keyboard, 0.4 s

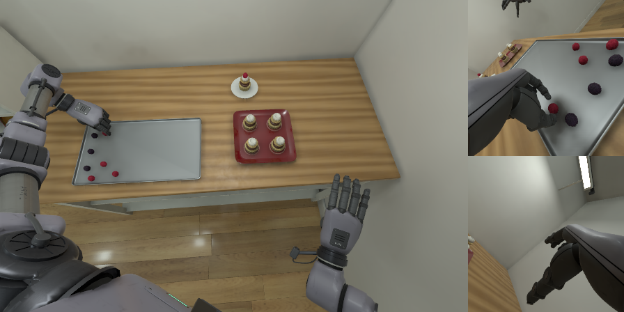R 272 521 91, 44 43 79, -7 -86 51, 96, tips 15 -12 123, 26 105 124, 5 106 125, -16 106 122, -40 102 103. L -525 695 381, 1 100 0, -95 1 30, 18, tips 15 -24 124, 22 -69 126, 5 -44 75, -11 -40 66, -27 -37 60. Base. Camera 1524, 0 93 36, 100 0 0

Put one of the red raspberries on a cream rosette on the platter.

L> d1 f8 x9 thumb 0 -6 0 index -1 6 0
